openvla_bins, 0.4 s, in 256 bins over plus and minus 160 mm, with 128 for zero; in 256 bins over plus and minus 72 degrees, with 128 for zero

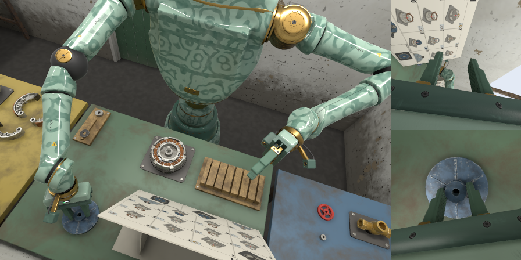R -357 258 722, -4 75 66, -97 13 -20, 35. L 152 108 602, -75 60 -27, -2 -43 -90, 44. Base. Camera 807, 10 -54 -84

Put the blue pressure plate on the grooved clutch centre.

132 115 111 128 126 126 70 128 128 128 128 128 128 101 128 128 128
